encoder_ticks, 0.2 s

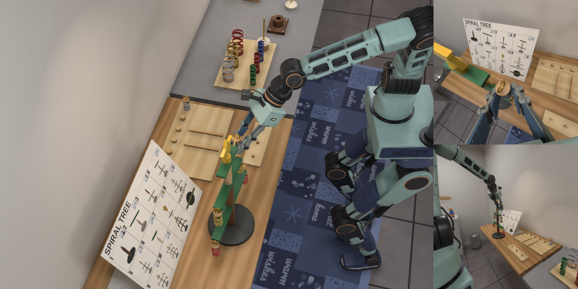R joints -85 21 -70 105 -144 -35 -23, 559 260 1145, 54 22 -81, 37 -93 -1, 27. Torso joints 363. Base. Camera 540 1231 2435, 5 -60 -80, -100 -2 -5
1078,2292,1248,3243,408,1654,1791,27,363,0,0,2048

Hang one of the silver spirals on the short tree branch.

1082,2312,1254,3227,414,1644,1807,22,363,0,0,2048
